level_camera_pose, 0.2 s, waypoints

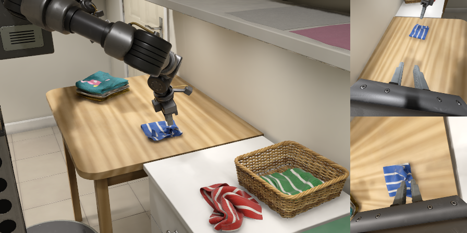R -35 608 1342, 9 91 40, 34 35 -87, 13. L -282 434 1720, 56 72 -42, -80 33 -50, 26. Camera 691, -1 40 91, 100 2 0
R491652586509591540534535413013 L430608680556572458420533450026

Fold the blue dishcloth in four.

R491652590512593534534529411013
